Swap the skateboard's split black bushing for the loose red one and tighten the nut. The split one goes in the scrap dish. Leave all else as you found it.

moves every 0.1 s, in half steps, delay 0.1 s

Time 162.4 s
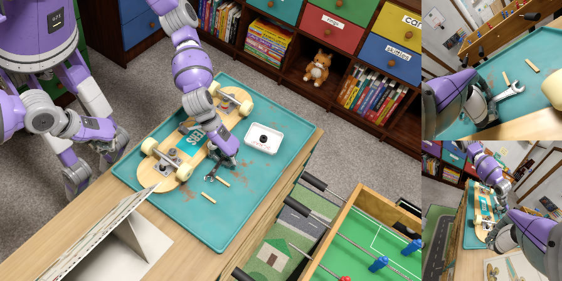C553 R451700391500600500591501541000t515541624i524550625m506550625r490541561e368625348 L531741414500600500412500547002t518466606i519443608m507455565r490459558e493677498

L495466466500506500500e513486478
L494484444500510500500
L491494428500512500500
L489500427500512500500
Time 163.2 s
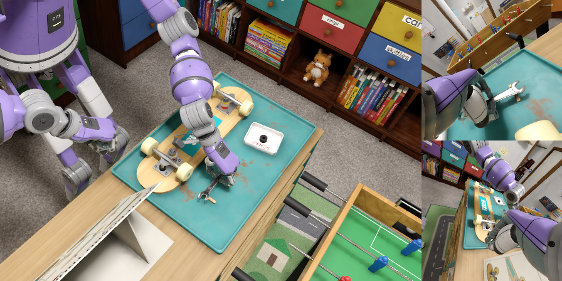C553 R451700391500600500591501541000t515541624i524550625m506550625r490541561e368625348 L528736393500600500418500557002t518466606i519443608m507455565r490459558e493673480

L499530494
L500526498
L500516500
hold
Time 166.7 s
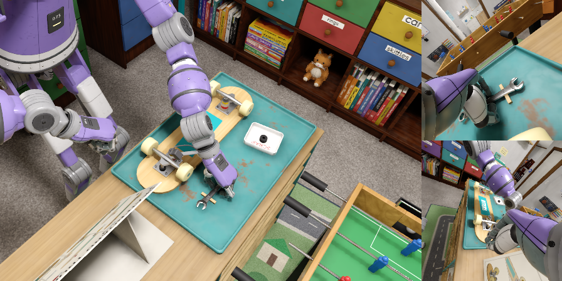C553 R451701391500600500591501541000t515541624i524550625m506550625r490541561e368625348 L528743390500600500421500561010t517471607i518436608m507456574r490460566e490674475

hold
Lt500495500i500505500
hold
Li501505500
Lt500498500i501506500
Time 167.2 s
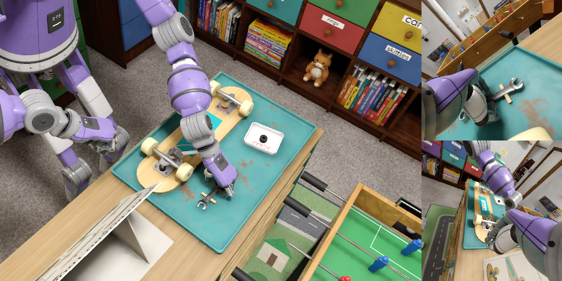C553 R451700391500600500591501541000t515541624i524550625m506550625r490541561e368625348 L528743390500600500421500561004t517467607i518440608m507456574r490460566e490674475

Lt500503499i500501499
Lt500500498i500503498m500500499r500500499
Lt501496497i501504497m500500497r500500497
Lt501493497i501507496
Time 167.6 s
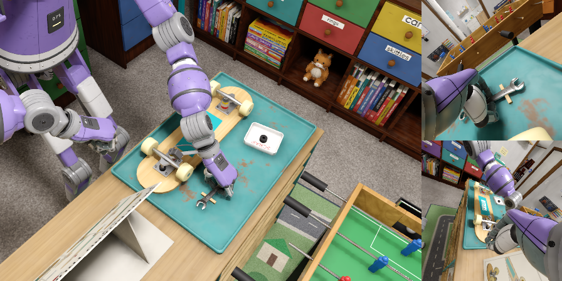C553 R451700391500600500591501541000t515541624i524550625m506550625r490541561e368625348 L528743390500600500421500561004t517468606i518442608m507456574r490460566e490674475

Lm500500497r500500497
Lt500493498i501508497m500500497r500500497
Lm500500497r500500497
L500498500m500500497r500500497
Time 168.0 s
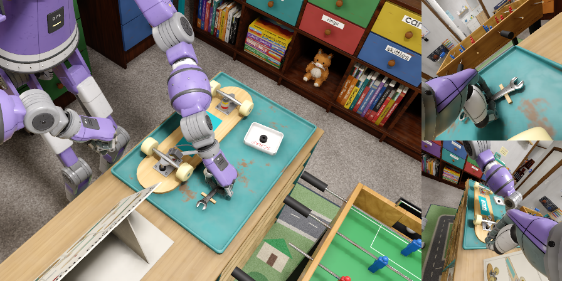C553 R451700391500600500591501541000t515541624i524550625m506550625r490541561e368625348 L528743390500600500421500561002t518466606i518443607m507456570r490460562e490674475

L500494502t501493497m500500497r500499497
L500488502
L503478504m500500497r500499498
L505472505e518492515
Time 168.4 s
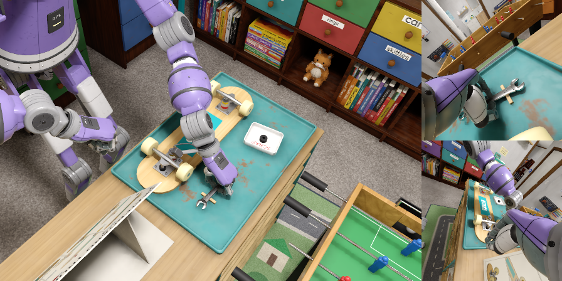C553 R451700391500600500591501541000t515541624i524550625m506550625r490541561e368625348 L528742390500600500421500561002t518466606i518443608m507456566r490459558e491674476

L510464515m500500497r500499498
L516454526500498500500
L515450544500488500500
L507454564500474500500i502508495m500499499r500499499
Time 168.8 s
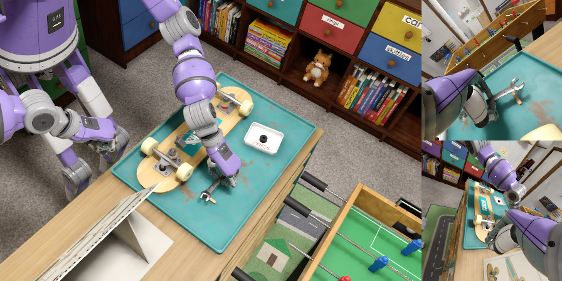C553 R451700391500600500591500541000t515541624i524550625m506550625r490541561e368625348 L531733394500600500420500560002t518466606i518443608m507456563r490458556e495672481

L498464581500458500500
L494466594500448500500
L493472588500450502500
L496480565502462502500
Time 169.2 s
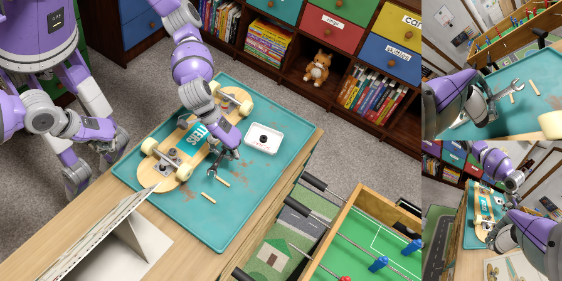C553 R451700391500600500591500541000t515541624i524550625m506550625r490541561e368625348 L530725411501600499406501534002t518466606i519443608m507455562r490457555e495675493

L496490541502476500500e499502518
L497496519502486500500
L499500508
hold
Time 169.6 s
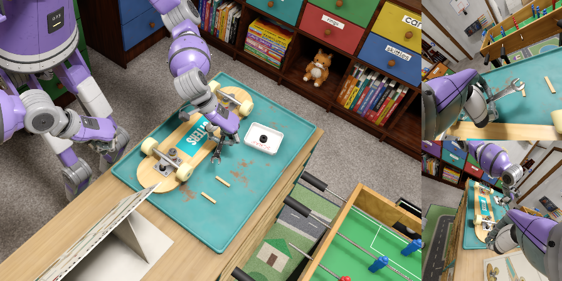C553 R451700391500600500591501541000t515541624i524550625m506550625r490541561e368625348 L529723418500600500402500519002t518466606i519443608m507455562r490457555e494676499

hold
hold
hold
R514516500 L484500513500496500500
R533536501 L465500525500492498500
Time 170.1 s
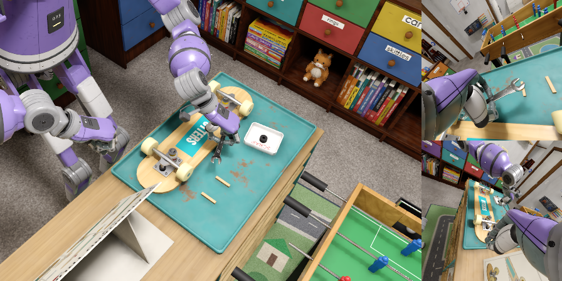C553 R451700391500600500591501541000t515541624i524550625m506550625r490541561e368625348 L530723418500600500402500519002t518466606i519443608m507455562r490457555e494676498

R553560504500498500500 L446504542500490498500
R569576504500496498500 L433506550500486498500
R577586503500496498500e598546504 L426508558500484498500e468520545
R577590503500496498500 L424506558499484496500e468518541
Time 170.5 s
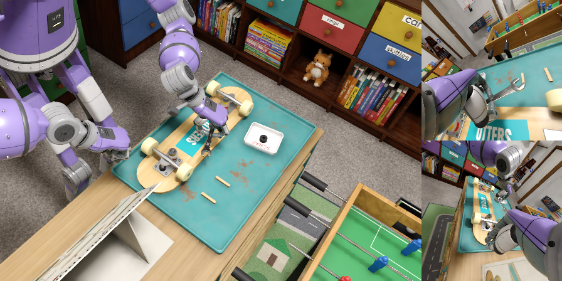C553 R461711392500600500591500542000t515541624i524550625m506550625r490541561e381632347 L520724426501600500401501512002t518466606i519443608m507455562r490457555e490679505

R576588505 L421506556501484496500e465518538
R566584508 L421508550502482498500e459520526
R543568506 L424508533502476498500e454522505
R523554503 L426510517500470500500e449528483
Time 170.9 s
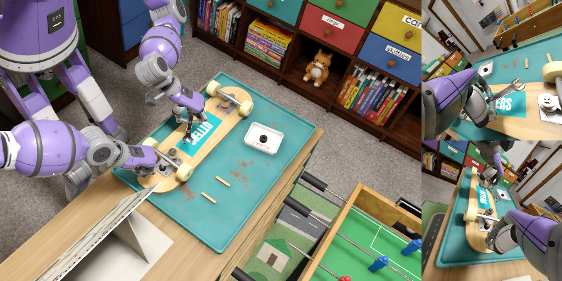C553 R476729393500600500590500544000t515541624i524550625m506550625r490541561e400641350 L504725437504600500400504500002t518466606i519443608m507455562r490457555e483683513

R508538499 L429512498500466500500
R502530500 L435514487502466500500e426536452
R498522498t501509497i499496498m499496498 L459514482502476500500e433526455
Rt502522491i497490496m499491495 L481516481502486502500e453518469
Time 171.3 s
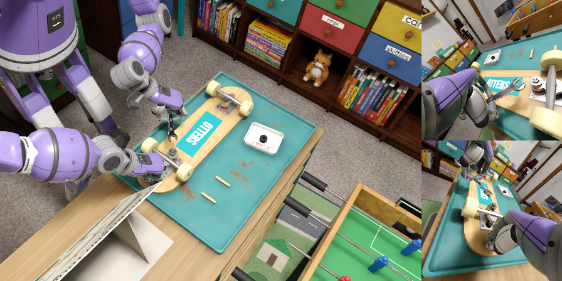C553 R479736393501600500590499544000t515541624i523550625m506549625r490541561e404646353 L490727439505600500403505478002t518466606i519443608m507455562r490457555e471689507

Rt504533483i495484492m498486491r500500498 L500512484e475508481
Rm499487491r500501497 Le483506492
Rt504532483m498488492
Rr500501498 L502500498
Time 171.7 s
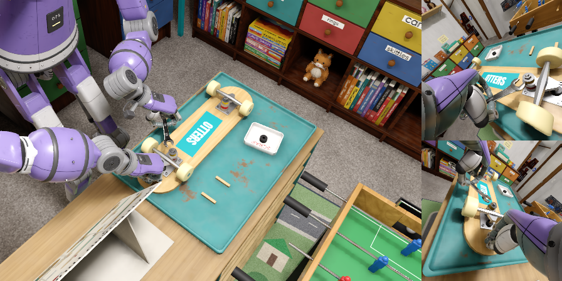C553 R479737393500600500590500544000t516542623i524547624m506546623r490542559e404646353 L487730436504600502404504472002t518466606i519443608m507455562r490457555e463692503

Ri495487493r500501498
Li500507496
hold
hold
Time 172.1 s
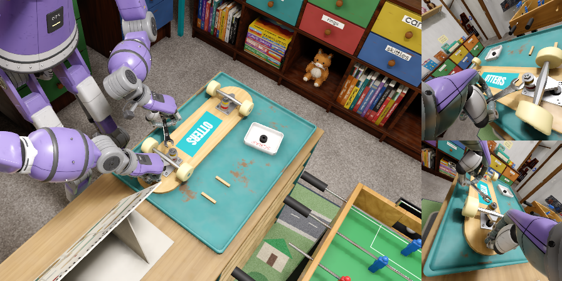C553 R479737393500600500590500544000t515543623i523547624m506545623r490543556e404646353 L487730436504600502404504472002t518466606i518443608m507455562r490457555e463692503

hold
L504500499
L506500499
hold
